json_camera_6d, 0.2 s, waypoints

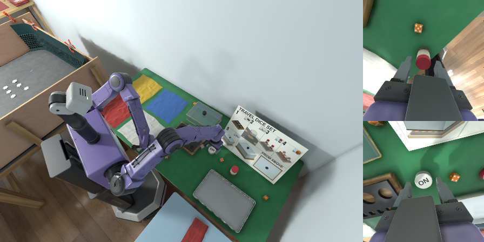R 204 176 1181, 5 54 84, 69 59 -41, 64. L -178 219 1139, 3 53 84, -17 84 -52, 61. Base. Camera 1146, -4 -54 -84
{"right": {"position": [0.204, 0.176, 1.181], "rotation": [0.719, -0.604, 0.345, 0.694, 0.590, -0.413], "gripper": 0.064}, "left": {"position": [-0.178, 0.219, 1.139], "rotation": [0.984, 0.130, -0.120, -0.174, 0.835, -0.522], "gripper": 0.061}, "base": [0.000, 0.000, 0.000]}

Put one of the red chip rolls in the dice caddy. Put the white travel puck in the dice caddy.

{"right": {"position": [0.204, 0.183, 1.194], "rotation": [0.719, -0.601, 0.349, 0.693, 0.591, -0.412], "gripper": 0.063}, "left": {"position": [-0.177, 0.229, 1.155], "rotation": [0.984, 0.130, -0.121, -0.174, 0.835, -0.522], "gripper": 0.056}, "base": [0.000, 0.000, 0.000]}
